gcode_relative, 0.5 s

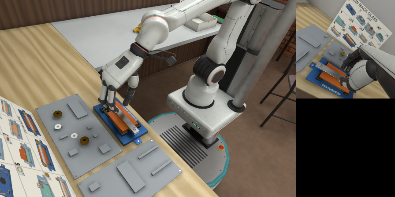R 528 -41 91, -1 -1 -100, 100 -2 -1, 26, tips 21 43 176, 34 91 178, 9 91 178, -14 58 86, -31 57 78. Base. Camera 837 396 616, -53 -52 -67, -77 63 12

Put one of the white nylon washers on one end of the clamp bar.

G91 G1 X-0.2 Y-0.3 Z1.2 A0.0 B0.0 C0.0 S28.1
M100 (index) 0.0 0.9 0.0
M100 (ring) 0.1 -0.2 2.8
M100 (little) 0.2 0.2 1.4
